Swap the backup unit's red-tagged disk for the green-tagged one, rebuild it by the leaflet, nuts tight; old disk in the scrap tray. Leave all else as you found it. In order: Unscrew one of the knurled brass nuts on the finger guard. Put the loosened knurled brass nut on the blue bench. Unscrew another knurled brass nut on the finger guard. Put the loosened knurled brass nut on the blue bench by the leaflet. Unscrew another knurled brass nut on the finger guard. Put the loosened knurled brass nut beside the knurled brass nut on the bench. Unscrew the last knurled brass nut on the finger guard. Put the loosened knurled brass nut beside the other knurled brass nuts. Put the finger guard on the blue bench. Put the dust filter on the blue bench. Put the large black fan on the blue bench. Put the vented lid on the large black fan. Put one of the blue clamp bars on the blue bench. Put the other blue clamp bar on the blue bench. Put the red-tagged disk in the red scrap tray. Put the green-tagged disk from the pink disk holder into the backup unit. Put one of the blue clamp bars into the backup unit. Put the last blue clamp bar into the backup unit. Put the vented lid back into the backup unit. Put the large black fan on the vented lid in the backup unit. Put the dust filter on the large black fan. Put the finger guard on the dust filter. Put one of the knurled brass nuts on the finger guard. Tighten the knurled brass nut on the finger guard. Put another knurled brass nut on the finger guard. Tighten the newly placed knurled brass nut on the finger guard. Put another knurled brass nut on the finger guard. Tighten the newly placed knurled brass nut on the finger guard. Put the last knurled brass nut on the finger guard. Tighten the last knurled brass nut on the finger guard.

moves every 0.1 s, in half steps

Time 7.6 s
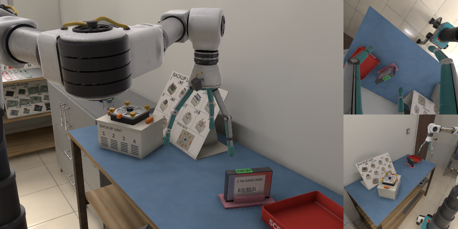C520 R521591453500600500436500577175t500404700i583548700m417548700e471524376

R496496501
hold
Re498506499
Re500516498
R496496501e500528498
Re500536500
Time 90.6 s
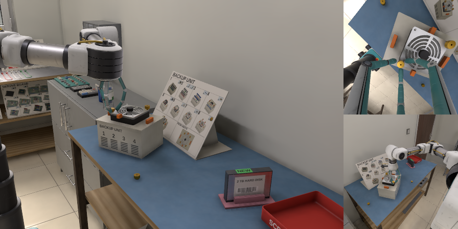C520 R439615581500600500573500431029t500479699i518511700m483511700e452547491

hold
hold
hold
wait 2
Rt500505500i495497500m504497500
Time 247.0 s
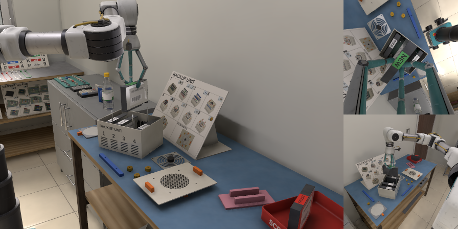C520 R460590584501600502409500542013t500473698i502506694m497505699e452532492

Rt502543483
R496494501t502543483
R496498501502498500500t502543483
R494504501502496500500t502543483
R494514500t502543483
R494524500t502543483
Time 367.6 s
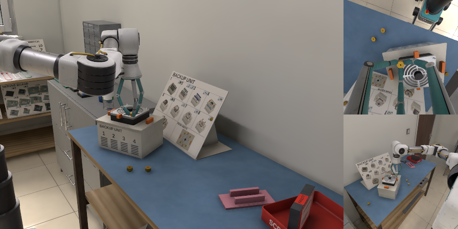C520 R462615569501600500475500597015t500486699i512508698m488507699e448554478

R496496499500660502500
R496496499500658500500e500504498
R496496499500658500500
R496496499500660500500
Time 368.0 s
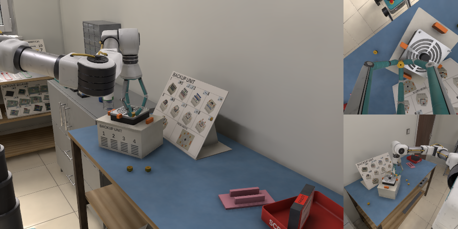C520 R462615568501600499559500581015t500486698i512508699m488508699e448554479

R496496499500660500500m515487493
R496496499500660500500
R496496499500660500500e498508499
R496496501500660500500
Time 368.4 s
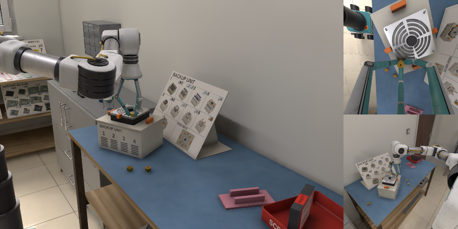C520 R462615568500600499600500504015t500486698i512508699m489508698e448556479

R496496501502660500500
R494496501502660500500e498502492
R494496501502660500500
R496496501500652500500
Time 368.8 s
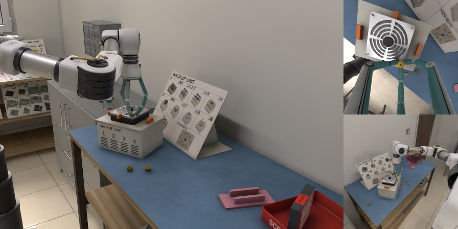C520 R462615568500600500573500432015t500486698i512508699m489507698e448557479

R496496501500610500500
hold
hold
R496496501500506500500
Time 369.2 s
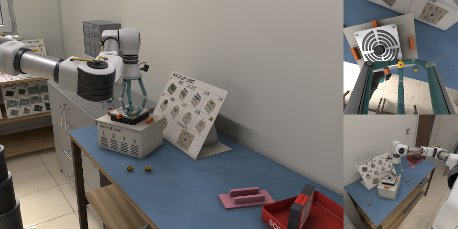C520 R462615568500600500533500406015t500486699i512508699m489507698e447558479

hold
hold
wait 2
Rm514487493
R496494501
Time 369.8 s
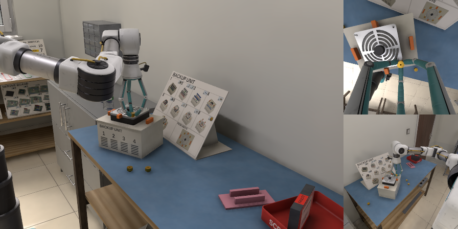C520 R462615568499600500533500406015t500486698i512508699m488507698e447558479

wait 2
Rt500506498i492495497m507493497
R496494501500492500500t500501500i500500501m501500500
R496494501500450500500t500499500i501500500m499500500
R496494501500402498500t500499500i501501500m499501500
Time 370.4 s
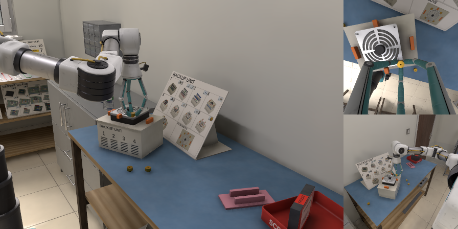C520 R462615568499600500539500408019t500484699i514509700m487508699e448558479

R496496501500364498500t500498500i501500499m498501500
R496498501500348500500t500498500i502500500
R496498501500342500500i501500500e500488494
R498498500500340500500t500499500i501501500m498501500
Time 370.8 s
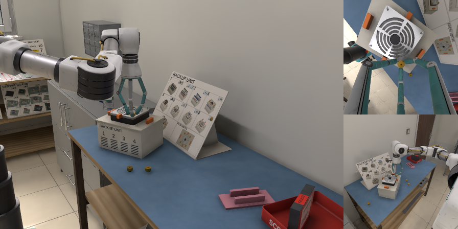C520 R462615568500600500588500453023t500482699i515509699m485509699e448557479

R498498500500340500500t500499500i501501500m498501500
R498498500500340500500t500498500i502501500m498501500
R498498500500340500500m498501500
R498498500500340500500e500488494
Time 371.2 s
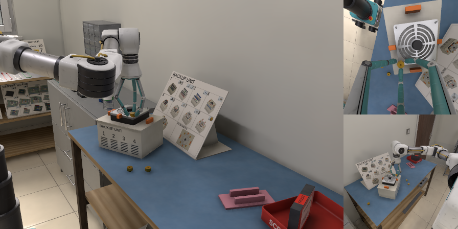C520 R462615569500600500587500550027t500480699i517510699m483510699e448555479

R496498501500340498500
R496496501500340498500
R496498501500342498500
R498496500500342500500
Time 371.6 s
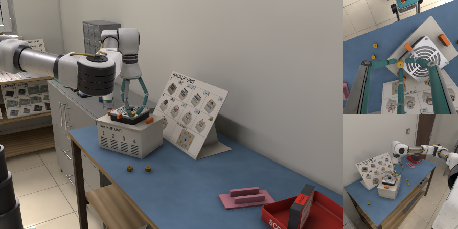C520 R462615569500600500515500599028t500480699i518511699m482511699e448554479

R498498500500340500500
R498496500500340500500e500488492
R496498501500340498500
R496496501500340498500
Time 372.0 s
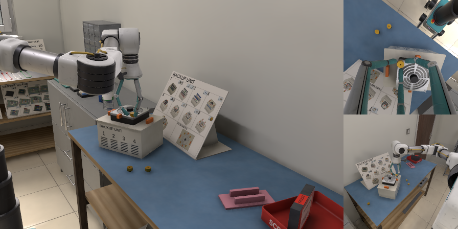C520 R462615568500600501432500574028t500480699i518510699m482511699e448552478

R496498501500340498500
R498496500500340500500
R498498500500340500500
R498498500500340500500e500488494
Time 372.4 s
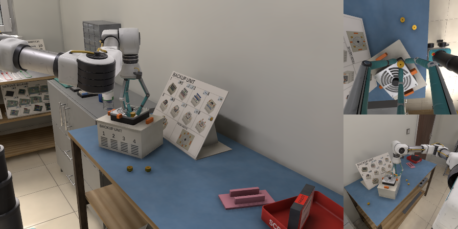C520 R462615568500600500400500493028t500480699i518511699m482511699e448552478

R496498501500340498500
R496496501500342498500
R496496501500342498500
R496496501500350500500
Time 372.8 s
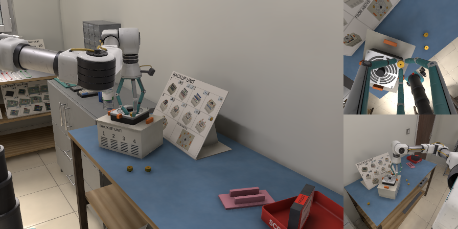C520 R462615569500600500443500418028t500480699i518510699m482511699e449550478

R496498501500390500500
R496498501500438500500
R498498500
hold
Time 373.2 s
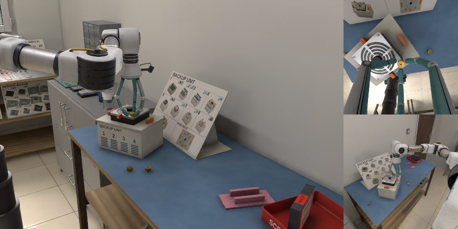C520 R462615569500600500488500401028t500480699i518511699m482511699e449550478

hold
hold
Rt500504500i496498500m503498500
hold
R496498501500502500500t500504500i496498500m503498500
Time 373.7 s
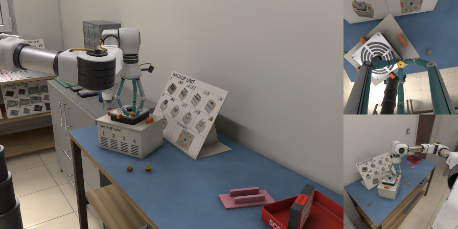C520 R462615569500600500488500401022t500483699i515509699m484509699e449550478

R496498501500510500500t500500501i499499500m501499500
R496498501500552500500t500506498i491494497m509495497
R496498501500600500500t500510496i487492495m513493495e498498492
R496498501500636500500t500508497i488494495m510494496
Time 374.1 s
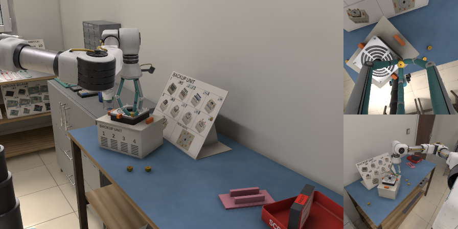C520 R462615569500600500466500406017t500485698i514506699m488508698e448551478

R496496501500652500500t500509497i485494495m511492496
R496496501500658500500t500510497i483493494m513491495
R496496501500660500500t500512496i481492493m515489494
R496496501500660500500t500514495i478491491m518488492
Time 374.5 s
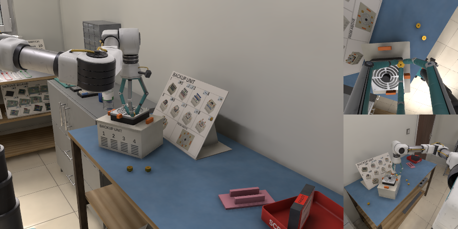C520 R462615568500600500406500465016t500486698i513506699m488507698e448551478

R496496501500660500500t500516494i476490490m520487491e499502494
R496496501500660500500
R496496501500660500500
R496496501500660500500
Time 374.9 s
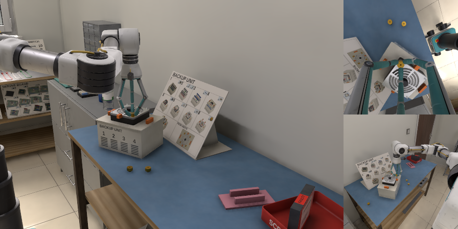C520 R462615568500600500414500551015t500486698i513506698m488507698e448552478

R496496501500660500500
R496496501500660500500e498508500
R496496501500660500500i476491490m520486491
R496496501500660500500t500509497i483496494m513490494
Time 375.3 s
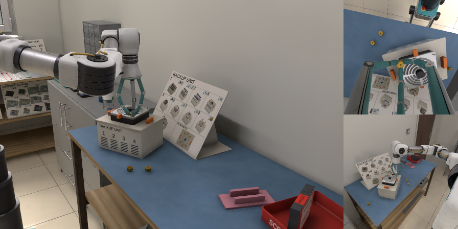C520 R462615568500600500486500599015t500486698i513506698m488507698e448554479

R496496501500660500500e500504498
R498498500500660500500
R498498500500658500500
R498496500500640500500
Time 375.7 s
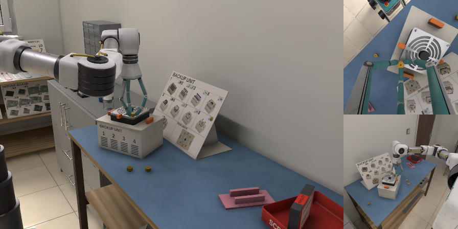C520 R462615569500600500569500573016t500486698i513506699m488508698e448555479

R498496500500618500500
R496496501500600500500
R496498501500592500500i482496493m513488494e499500494
R496498501500590500500t500511496i479495492m515486493
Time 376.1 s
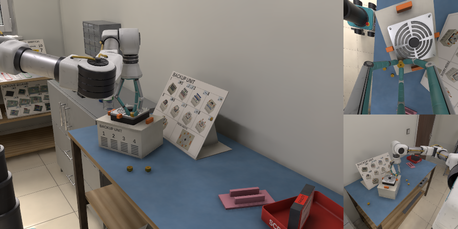C520 R462615569500600500597500525016t500486698i513507699m488509698e448556480

R496496501500590500500t500513496i477493491m517484492
R496496501500592500500t500515495i475491490m518483490
R496496501500588500500m518482491
R496496501500572500500i475492490
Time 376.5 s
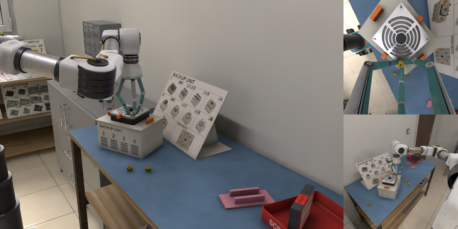C520 R462615568499600500595500469015t500486698i512507698m490509698e448556480

R496496501500554500500m517481491
R496496501500540500500
R496496501500532500500
R496498501500494500500m515480491
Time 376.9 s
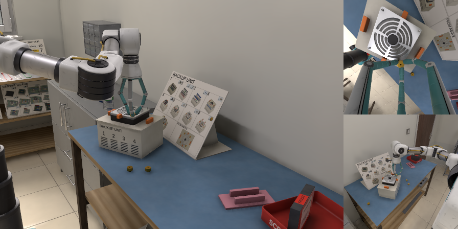C520 R462615568499600500583500444015t500486698i512507698m490509698e448557480

hold
hold
hold
hold
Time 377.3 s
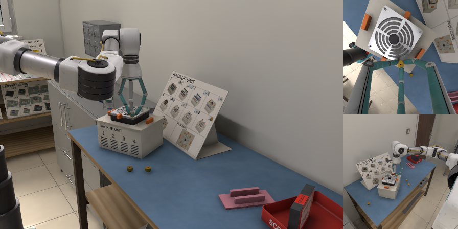C520 R462615568499600500587501450015t500486698i512507698m490508698e448557480

R496496501t500510497i483495494m511488495
Rt500502499i496499499m502497499
Rt500499500i501500500m499500500
R496494501t500499500i501501500m499500500
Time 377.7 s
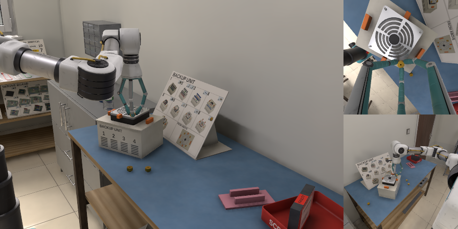C520 R462615568499600500587501450019t500484698i514508699m488510698e448557480

R496480501t500498500i501501500m498500500
R497464503500498500500t500498500i501501500m498500500
R492454510500490500500t500495500i504503500m494502500
R487456522500478500500t500495501i505503500m494502500
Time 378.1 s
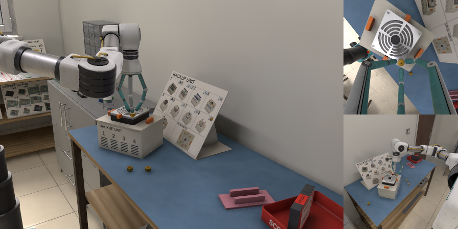C520 R462610569499600500588501453027t500480698i517511699m484511699e448556480

R478468543500458500500t500496501m495501501e511484534
R469480564500438500500t500497501e515470550
R457488588500414498500i501500500e517472572
R447492607500394498500m499500500e514482595
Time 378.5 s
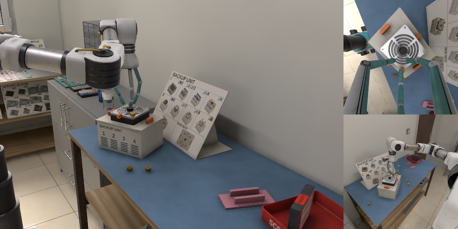C520 R457607580499600500599501487034t500476699i520512699m480512699e451552489

R437496624500378500500e511492613
R435498632500370500500
R432500637502364500500
R432502637502364500500
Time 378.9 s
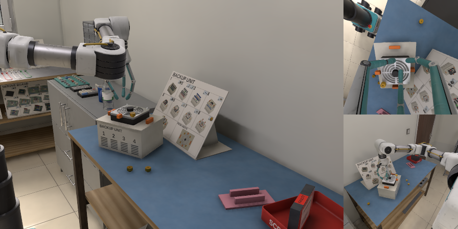C520 R447607601500600499582501557034t500476699i520512699m479512699e452550509

R433512633502366500500
R436526628502372500500
R441544616502384500500
R448562602502396500500e470518592
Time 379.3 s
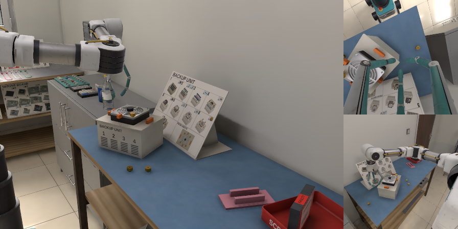C520 R437612622500600499526501597034t500476699i520512699m479512699e448552530

R457582588502412500500e470524576
R462598576502422500500e468536566
R466610567502432500500e466546558
R468614560502440500500
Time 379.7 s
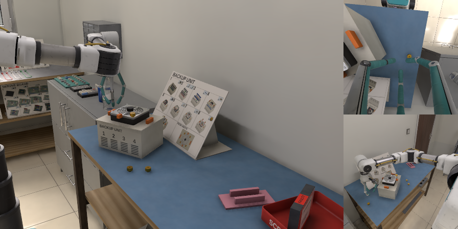C520 R431628634499600499482501598034t500476699i520512699m479512699e443556542

R472604551501448498500
R478590543501456498500e466552538
R481568532501466498500
R486548524502476500500
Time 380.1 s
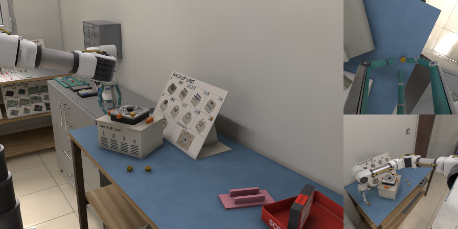C520 R428642641500600499461501592034t500476699i520512699m479512699e437564549

R491530515502486500500
R494518510502492500500
hold
hold
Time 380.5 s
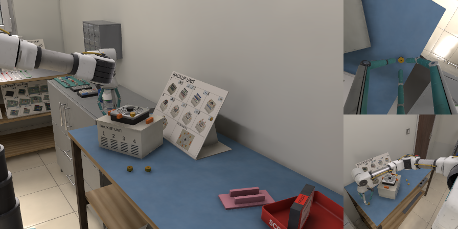C520 R427646643500600500454500589034t500476699i520512699m479512699e435567551

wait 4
R498500499
hold
hold
R498506500
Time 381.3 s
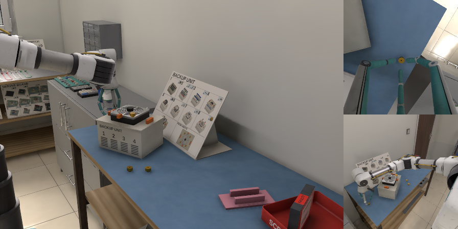C520 R428646642500600500455500589034t500476699i520512699m479512699e435567551

R496516501
R496528501
R496534501
R496536501
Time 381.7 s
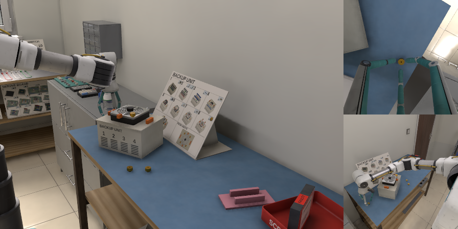C520 R427651643500600500455500589034t500476699i520512699m479512699e435569551

R496536501
R496530501
R498522500
R498512500
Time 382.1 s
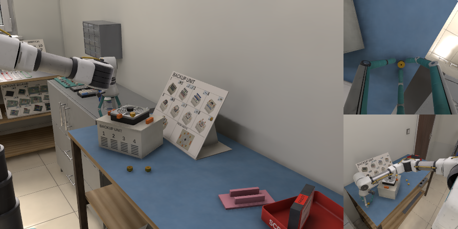C520 R427656643500600500455500589034t500476699i520512699m479512699e433572551

hold
hold
hold
Rt500503500i499499500m502499500
Rt500505500i497498500m504498500
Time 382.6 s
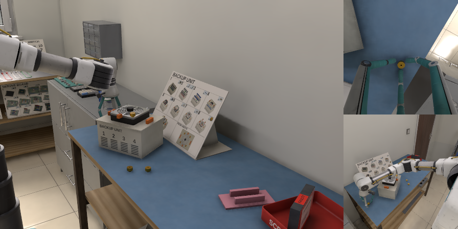C520 R427656643500600500454500589032t500478699i519511699m480511699e433572551

Rt500505500m504498500
Rt500505500i497498500m504498500
Rt500504500i497498500m504498500
Rt500503500i497498500m504498500
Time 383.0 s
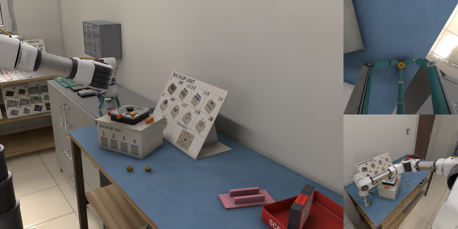C520 R427656643500600500454500589020t500485699i515509699m486509699e433572551

Ri497498500
Rt500504499i496498499m505497498
Rt500508497i491495497m510494496
Rt500510496i488493495m512493495
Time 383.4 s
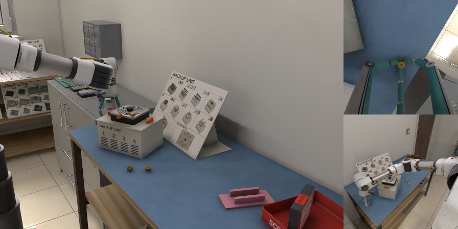C520 R427656643500600500455500589017t500487699i514508699m487508699e433572551

hold
R496494501i487493495m512493495
R496488501i486492495m513493495
R496480501t500509497
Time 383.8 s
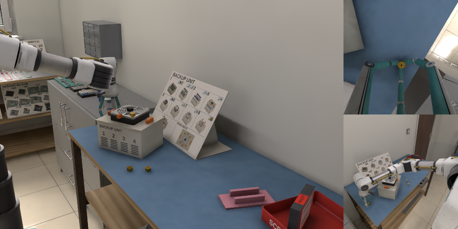C520 R427656643500600500454500589016t500487698i514508699m488507699e433572551

R498476500i486492494
R498472500i485492494m514492495
R498474500t500510497
R498476500i485491494
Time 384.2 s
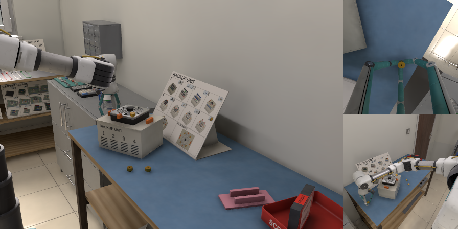C520 R427652643500600500455500589016t500487698i514508699m488507699e434570551

R498482500i484491494
R498488500t500511496m515492494
hold
Ri483490493m516492494
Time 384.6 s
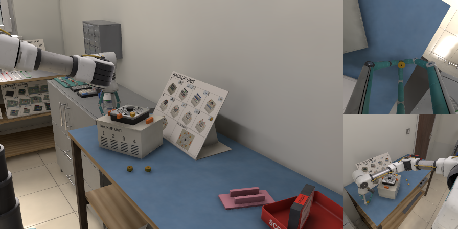C520 R427650643500600500455500589015t500488698i514508699m488507699e434569551

hold
Rt500512496i482490492m517491493
hold
R499488496500492500500
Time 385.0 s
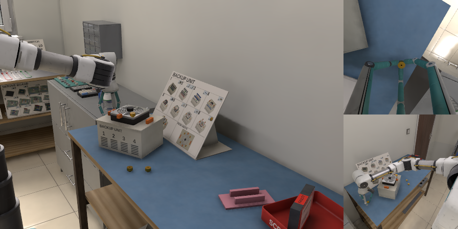C520 R427650643500600500454500589015t500488698i514508698m488507699e434569551

R504472491500480500500
R510448481500462500500
R516428473498446500500
R520406466498430500500e535438468
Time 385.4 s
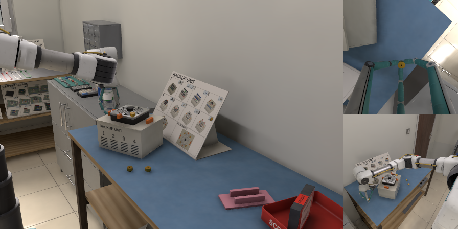C520 R429642640500600500436500577015t500488698i514508698m488507699e437566548

R526386458498414499500e539426459
R529376453500404500500e540420455
R530378449500400500500
R530392449500396500500
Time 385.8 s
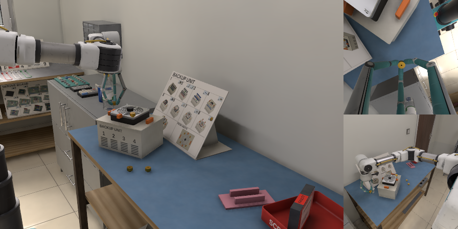C520 R434623632500600501406500535015t500488698i514508698m488507699e444554541

R532408446498390499500t500511496m517492493
R535424443498380499500
R539438436498368499500
R541448434498362500500
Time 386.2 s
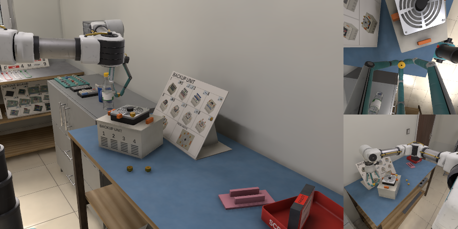C520 R441611622501600500405501468015t500488698i514508698m488508698e448546532

R542456431498360500500e520472433
R541468434498364500500e516478436
R537486437500370500500e514486434
R535500443500382500500
